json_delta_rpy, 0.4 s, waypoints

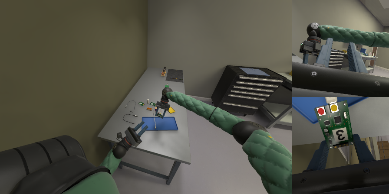R 687 242 164, -49 4 -87, 20 -97 -16, 49. L 460 252 286, 79 -36 49, -41 -91 -1, 31. Camera 135 48 785, 69 41 -59, 51 -86 0

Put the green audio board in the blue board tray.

{"right": {"position": {"x": 26.4, "y": -39.3, "z": -87.2}, "rotation": {"roll": -2.0, "pitch": -23.9, "yaw": 7.9}, "grip": 0.36}, "left": {"position": {"x": -0.1, "y": -0.1, "z": 0.1}}}
